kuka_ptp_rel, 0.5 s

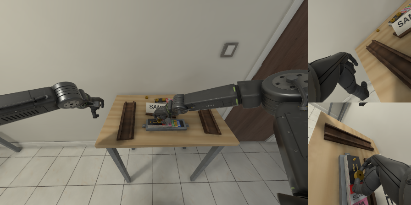R joints 109 30 -127 103 -101 26 -147, 529 -42 41, 0 0 -100, 66 75 0, 11, tips 14 22 91, 15 55 92, 5 37 58, -8 34 52, -17 33 47. L joints 116 66 -116 118 66 -61 60, 520 263 133, 0 0 -100, -100 0 0, 33, tips 13 -8 91, 13 -70 93, 6 -37 62, -9 -34 56, -18 -32 49. Torso joints 676. Base. Camera 139 -1 507, 77 -2 -64, -2 -100 0

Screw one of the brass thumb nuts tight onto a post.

R: PTP_REL {A1 -4.69, A2 -3.57, A3 8.06, A4 5.75, A5 -25.23, A6 31.24, A7 56.11}
R: GRIP(0.0)
R: SET_thumb({thumb_x 0.2, thumb_y 0.9, thumb_z 0.1})
R: SET_middle({middle_x 0.0, middle_y 0.1, middle_z -3.7})
R: SET_ring({ring_x 0.1, ring_y -0.1, ring_z -2.3})
R: SET_little({little_x -0.5, little_y -0.2, little_z -2.1})
L: PTP_REL {A1 0.07, A2 0.01, A3 0.03, A4 0.03, A5 0.06, A6 -0.06, A7 -0.02}
L: GRIP(33.1)
